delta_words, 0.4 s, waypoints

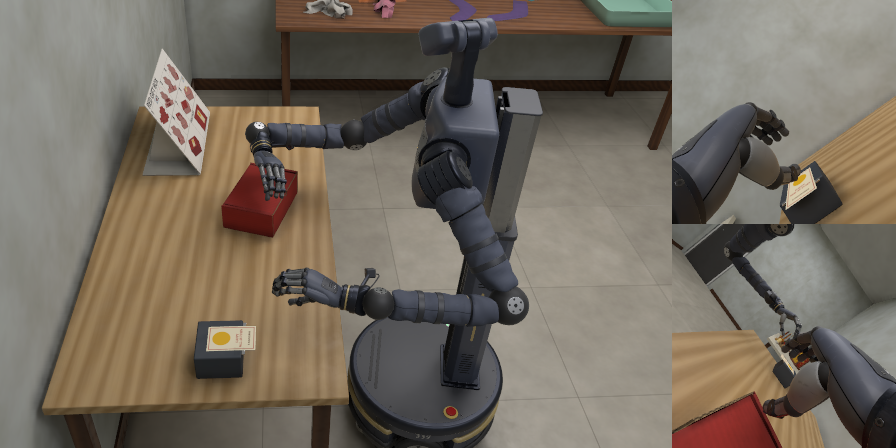R -134 1142 1553, 1 74 -67, 45 -60 -66, 75, tips 15 1 124, 21 92 126, 4 92 125, -12 92 122, -28 94 107. L -73 1109 1122, -81 57 13, 56 82 -12, 44, tips 15 -17 124, 21 -76 125, 4 -77 126, -12 -77 122, -28 -79 109. Base. Camera 2069, 3 62 78, 100 -4 0

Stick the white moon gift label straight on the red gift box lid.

R right 0 tipaway 0 open 1t500500500i500501500m500500500r500500500l500500500 L left 14 down 12 near 44 tipaway 1 ccw 14 tipleft 3 open 1t500500500i500500500m500500500r500500500l500500500 B500500500
